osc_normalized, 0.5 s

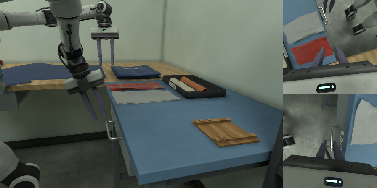R 457 -71 783, 31 -5 -95, 92 -22 32, 27. L 542 177 945, -3 -24 -97, -95 31 -5, 46. Base. Camera 354 -734 1087, 36 88 -31, 93 -37 3

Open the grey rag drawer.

[0.074, -0.060, -0.091, -0.036, -0.032, 0.152, 0.57, -0.003, 0.052, 0.007, -0.013, 0.040, 0.147, 0.29, 0.000, 0.000, 0.000]
